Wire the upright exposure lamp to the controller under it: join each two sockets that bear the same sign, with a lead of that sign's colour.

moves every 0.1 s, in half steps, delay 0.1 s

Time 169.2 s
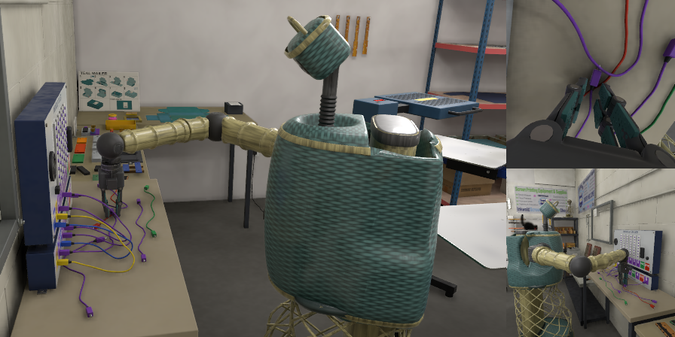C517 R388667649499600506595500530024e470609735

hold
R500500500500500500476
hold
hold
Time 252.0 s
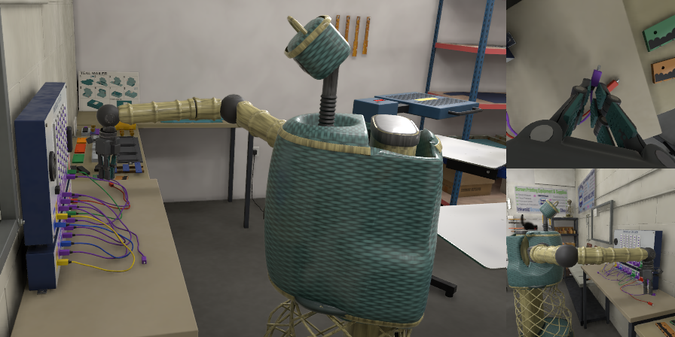C517 R367652709492600502542502591011e486591746

R521424412495478503500e503472496
R523426411493478504500e500476496
R522428409493478504500e496476493
R523432406493476504500e493476490
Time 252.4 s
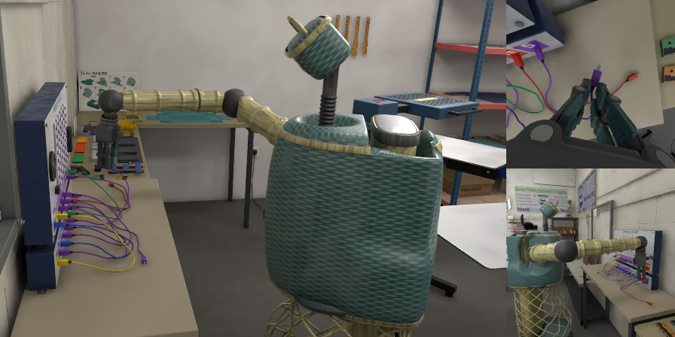C517 R372636690489599496527507596011e486585745

R523436402493474504500e492476489
R522446397493474504500e485482485
R524466392491474505500e480490484
R525486389490472503500e477496483
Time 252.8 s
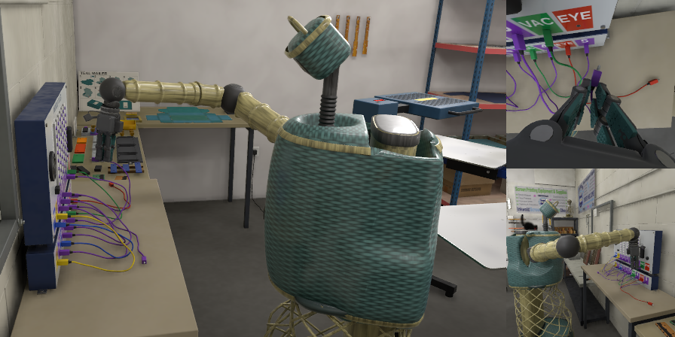C517 R377625668487599489508512599011e483581742

R525496385490470503500e474502482
R525500385490470503500e471504479
R524506383489472501500e464508474
R518512389489474501500e459512470
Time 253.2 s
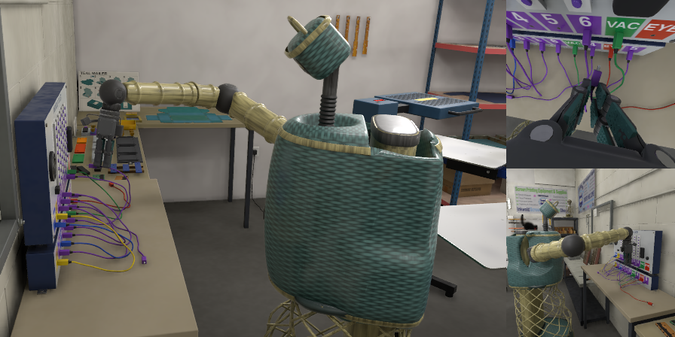C517 R382625644488597480486518597011e476582737

R496526412492478502500e458516468
R475532436494486501500e457518466
R471528466496494500500
R476520485
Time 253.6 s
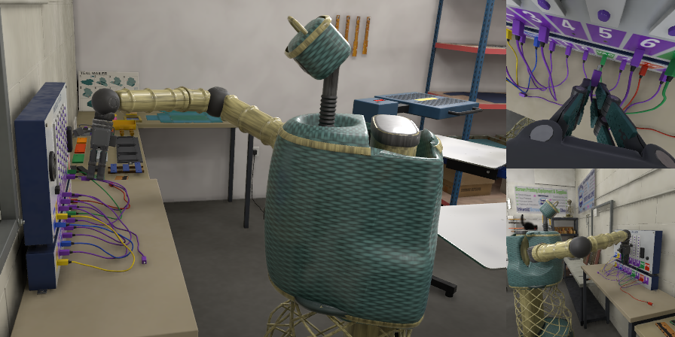C517 R379631630491596475475522594011e468585731

R487508498
R495504498
hold
hold
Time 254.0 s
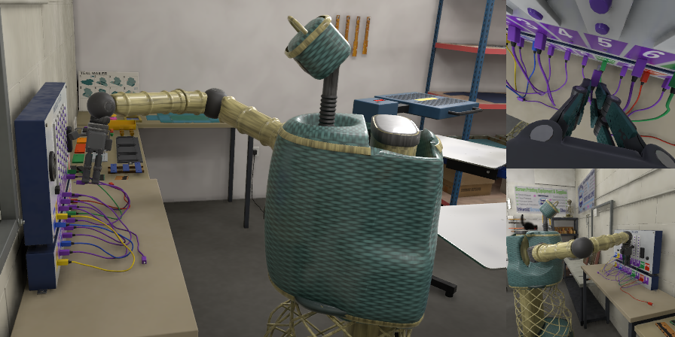C517 R377632629490596474475523594011e467585730

hold
R489500497500498500500
R478500496501496502500
R474500493
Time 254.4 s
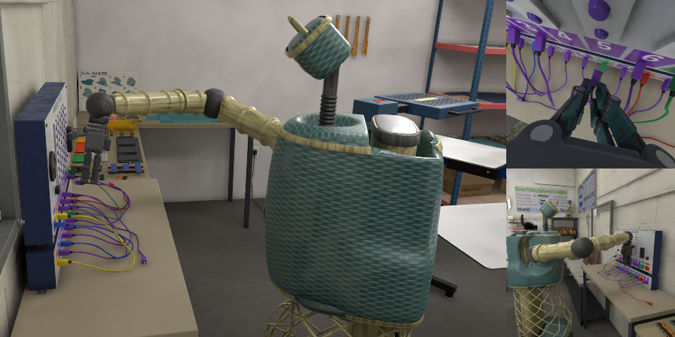C517 R375632629490596474474522594011e466585728

R479498495
R486498496
R489500497
R491498496
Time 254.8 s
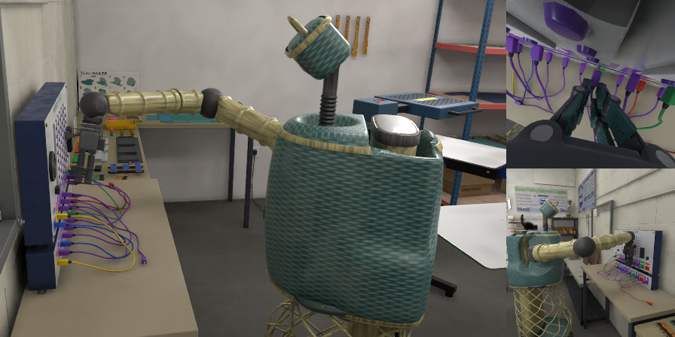C517 R371632628490596475473522594011e464585726

R491496496498500501500e496506497
R489494497e496506497
R486494496e495502496
R486492494500502504500e495500496
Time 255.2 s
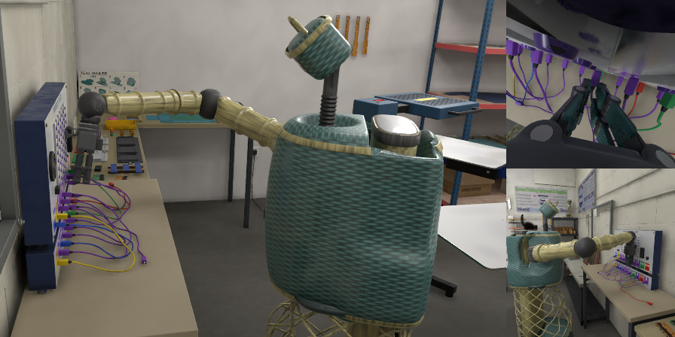C517 R370632628491596474473523594011e463585726

R486492494e495500496
R486494494e499498498
hold
hold
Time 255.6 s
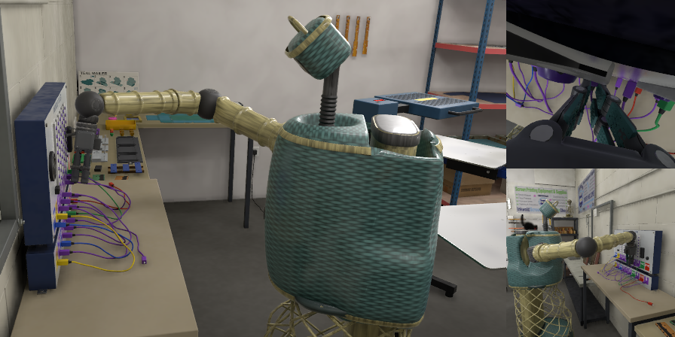C517 R369631627491596475474522594011e462585724

hold
R497496499
R504498500
hold
hold
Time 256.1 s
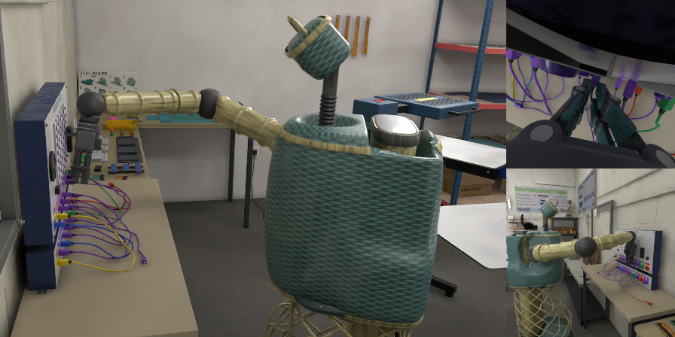C517 R369632627489596475474522594011e463585725

R504496498498498501500
hold
R502498499500500500500
hold
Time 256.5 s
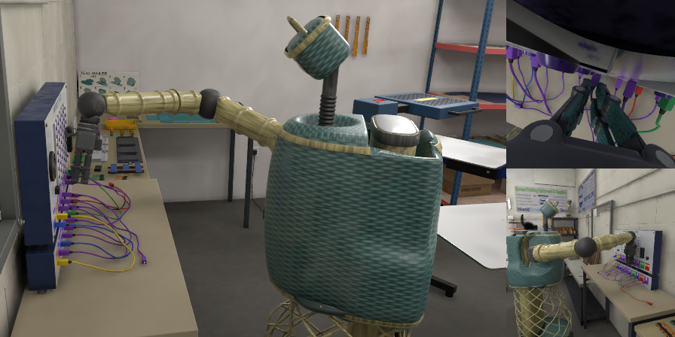C517 R369632628489596474474522594011e463585726

hold
hold
R500500500
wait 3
R502498499500500500512
hold
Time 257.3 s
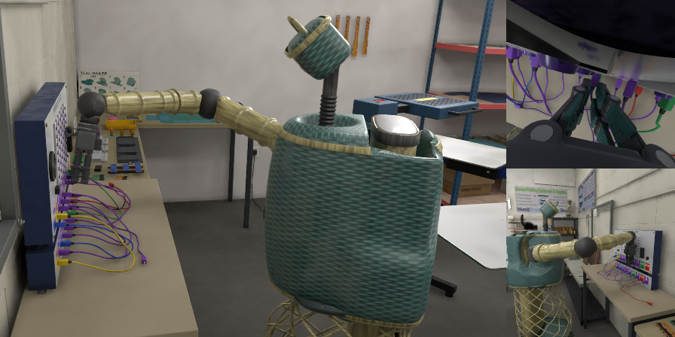C517 R369632627489596474474522594011e463585725

hold
R500500500
hold
hold
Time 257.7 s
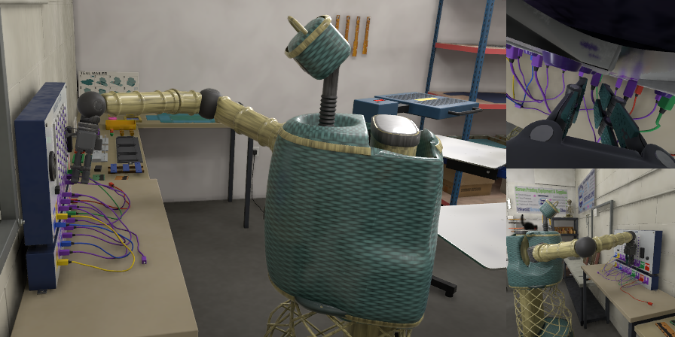C517 R369632628489596474474522594024e463585725

hold
R512492501500498500496
R525482505
R548468504501494502500
R568462496501484502500e530488527
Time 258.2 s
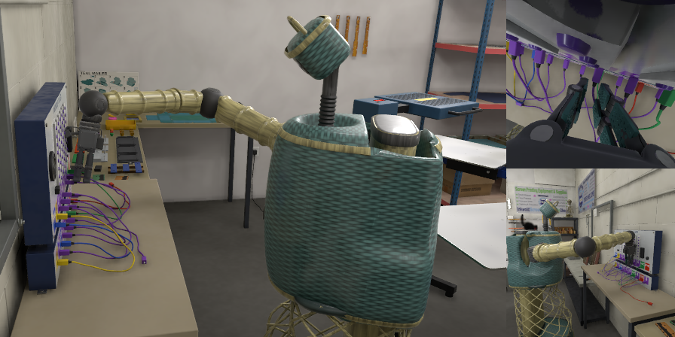C517 R373629628489596474473522594020e466583728

R578472472505466502500e513496511
R581488448507446501500e494496494
R578498429510436502500e480496479
R578500425509432504500e473496471
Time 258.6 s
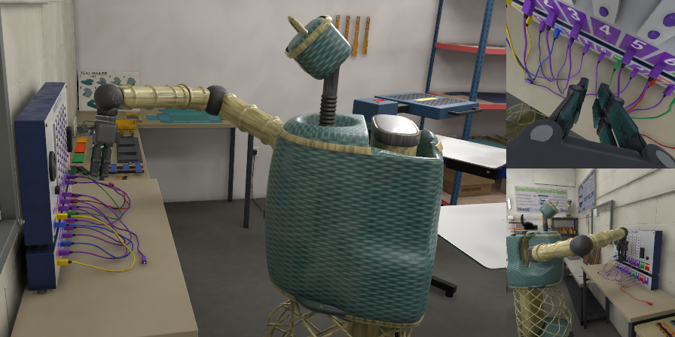C517 R387624623493597475452519586020e468582730

R577502423509432504500e472494469
R573500425507434505500e471492466
R571502421506434506500e465498460
R572508419506432506500e461504457
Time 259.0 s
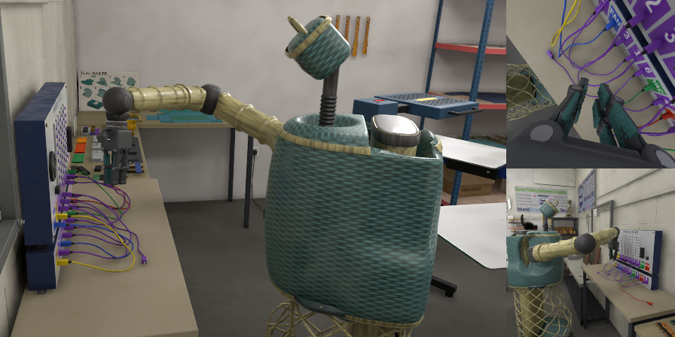C517 R406625605501598481413510548020e460580721

R570526419504434507500e460510455
R569542420505436509500e459516452
R564558425502440508500e459528452
R558572431501446506500e459538454
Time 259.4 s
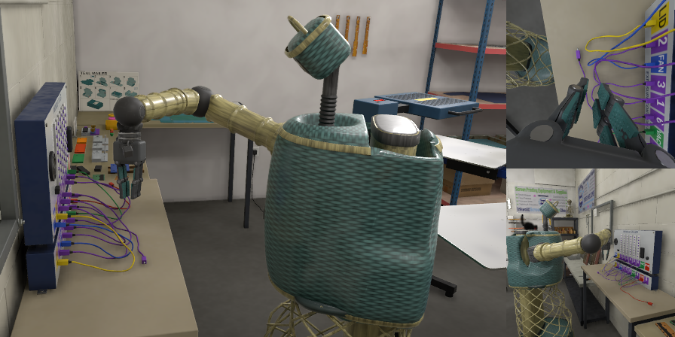C517 R421631588503599486400503501020e451584711

R543590448500460504500e468544465
R528600467499474503500e477550478
R514592484499486503500e486550491
R504574495e494542501
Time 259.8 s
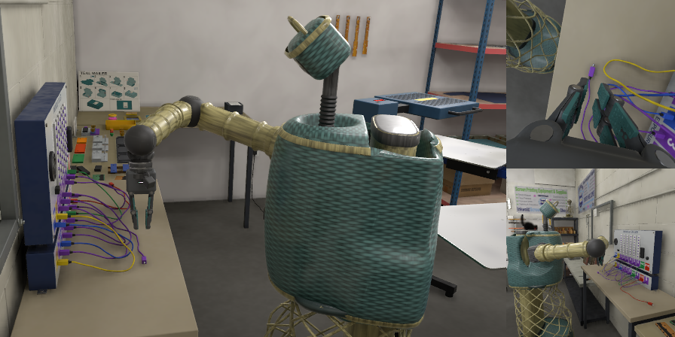C517 R429651578504599487403500475020e445593705

R502550499e497532504
R500528500e499516503
R500514500
R499506498
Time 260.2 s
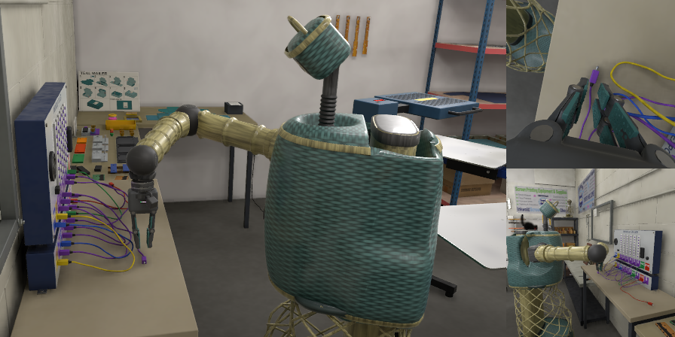C517 R429660578503599487403500474020e445598705

hold
R500500500
hold
hold
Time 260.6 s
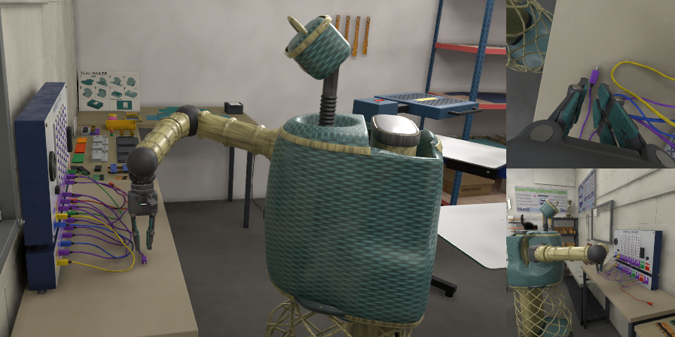C517 R429661578503599487403500474020e445598705

R500508500
R502518499499502498500
R502526499
R501530502e500522504
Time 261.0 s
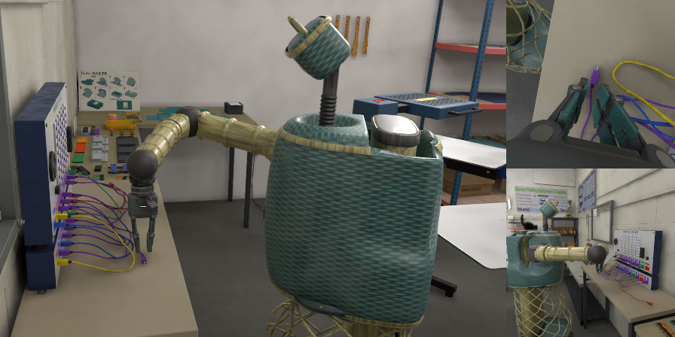C517 R429663578504599486403500475020e445599705

R501524502
R500516500
hold
hold
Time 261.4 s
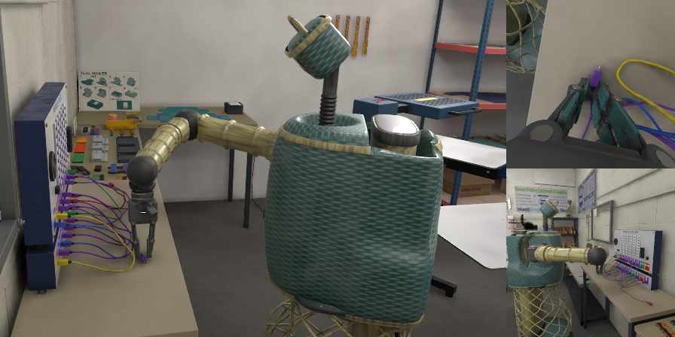C517 R429667578503599486403500475019e445602705

R502502499500500500480
R502500499
hold
hold
